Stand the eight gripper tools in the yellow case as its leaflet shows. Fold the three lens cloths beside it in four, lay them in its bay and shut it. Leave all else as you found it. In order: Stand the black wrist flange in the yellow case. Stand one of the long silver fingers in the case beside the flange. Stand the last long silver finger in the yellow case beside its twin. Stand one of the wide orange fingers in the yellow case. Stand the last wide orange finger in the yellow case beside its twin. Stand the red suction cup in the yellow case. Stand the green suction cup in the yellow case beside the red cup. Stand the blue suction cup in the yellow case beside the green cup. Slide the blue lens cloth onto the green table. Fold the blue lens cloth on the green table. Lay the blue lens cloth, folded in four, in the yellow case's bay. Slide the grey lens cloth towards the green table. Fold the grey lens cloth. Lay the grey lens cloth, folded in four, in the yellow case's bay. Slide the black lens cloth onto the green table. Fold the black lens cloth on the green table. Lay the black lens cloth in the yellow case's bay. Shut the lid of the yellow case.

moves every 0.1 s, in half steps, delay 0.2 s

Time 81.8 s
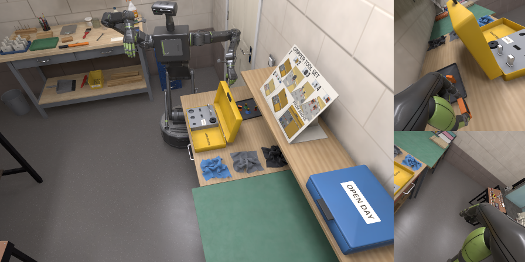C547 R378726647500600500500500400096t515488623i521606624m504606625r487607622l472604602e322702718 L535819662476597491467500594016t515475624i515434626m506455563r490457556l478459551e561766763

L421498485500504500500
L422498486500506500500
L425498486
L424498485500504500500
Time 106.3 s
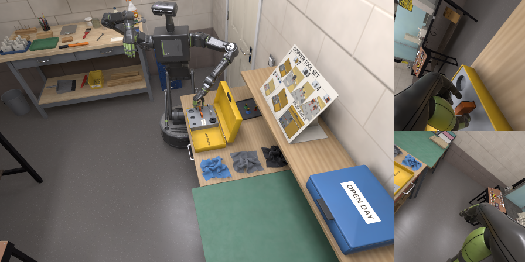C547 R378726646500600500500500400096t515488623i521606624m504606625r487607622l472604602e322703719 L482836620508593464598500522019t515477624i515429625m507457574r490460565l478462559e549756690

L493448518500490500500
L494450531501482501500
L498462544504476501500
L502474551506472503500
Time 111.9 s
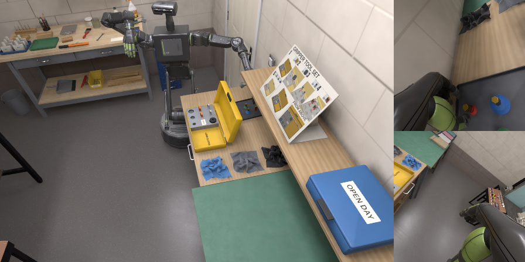C547 R378726646500600500500500400096t515488623i521606624m504606625r487607622l472604602e322702719 L592839623500600500439500579019t515477624i515429625m507457574r490460566l478461559e560759711

L499508501
L499502501
L497500503
hold
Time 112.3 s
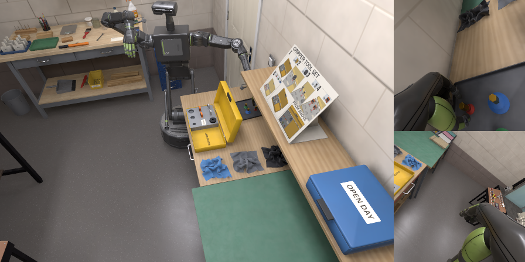C547 R378726646500600500500500400096t515488623i521606624m504606625r487607622l472604602e322702719 L592842623500600500439500579019t515477624i515429625m507457574r490460566l478461559e560760710

hold
L499496501
Lt500497500i500504500
hold
Lt500497500i500504500
Lt500497500i500504500
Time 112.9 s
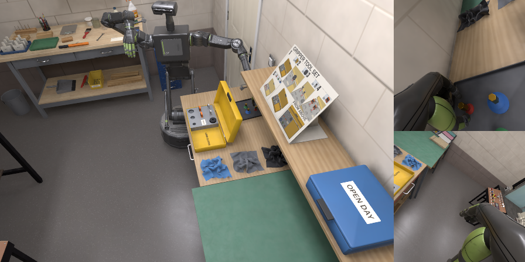C547 R378726646500600500500500400096t515488623i521606624m504606625r487607622l472604602e322702719 L592842623500600500439500579016t515475624i515431625m507457574r490460566l478461559e560760710

Li500504500
Lt500497500i500504500
Li500504500
Lt499497500i500504500
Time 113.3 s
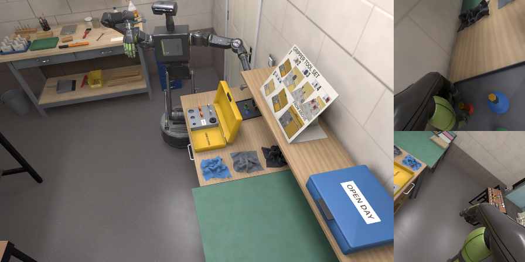C547 R378726646500600500500500400096t515488623i521606624m504606625r487607622l472604602e322702719 L592842623500600500439500579011t515472624i515436625m507457574r490460566l478461559e560760710

Lt499497500i500504500
Lt500497500i501504500
Lt500497500i500504500
Lt500497500i500505500
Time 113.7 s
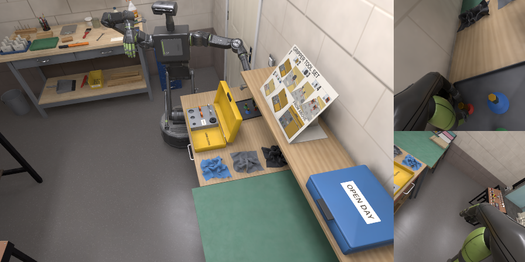C547 R378726646500600500500500400096t515488623i521606624m504606625r487607622l472604602e322702719 L592842623500600500439500579005t515469624i516441625m507457574r490460566l478461559e560760710

Lt500499500i500503499
Lt501493498i501508497m500500498r500500498l501499499
Lt501488496i502512495m500500497r500500497l501499497
Lt501486495i502512495m500500497r500500497
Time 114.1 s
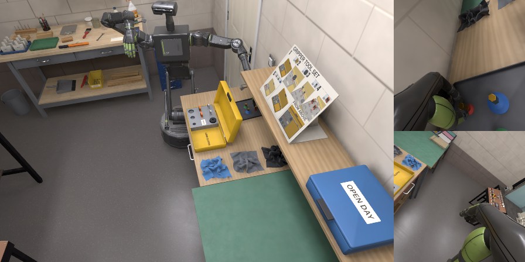C547 R378726646500600500500500400096t515488623i521606624m504606625r487607622l472604602e322702719 L592842623500600500439500579003t515468624i516443626m507457574r490460566l478461559e560760710

Lt501486496i502513495m500500497r500500497l501500497
Lm500500497r500500497
Lt502487496m500500497r500500497l500500498
Lm500500497r500500497l500500498
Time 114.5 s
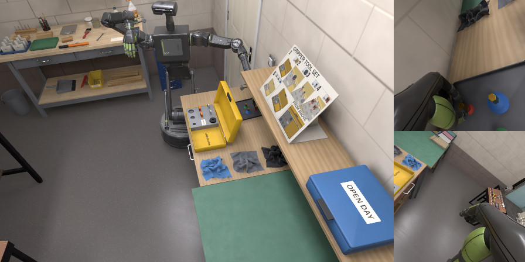C547 R378726646500600500500500400096t515488623i521606624m504606625r487607622l472604602e322702719 L592842623500600500439500579001t515466624i516444625m507457570r490460562l479461556e560760710

hold
Lm500500497r500499498l500499498
hold
L497490503m500500497r499499498
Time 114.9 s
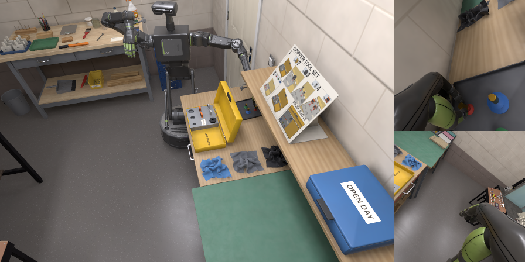C547 R378726646500600500500500400096t515488623i521606624m504606625r487607622l472604602e322702719 L592842623500600500439500579001t515466624i516444625m507456567r491460558l479460553e560760710

L497480503
L496464504m500499498r500499499l500499499
L494450506
L487440513
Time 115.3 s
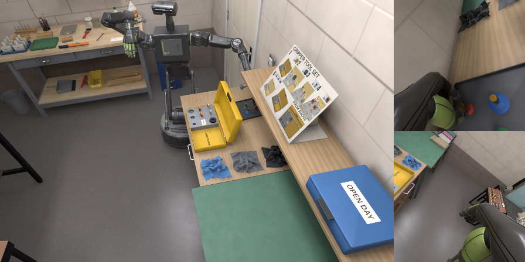C547 R378726646500600500500500400096t515488623i521606624m504606625r487607622l472604602e322702719 L592839623500600499439500579002t515466624i516444625m507456564r490459557l478459552e561759712

L474434522r499498499
L460444533500504500500
L447466546501508501500
L440480553501508501500
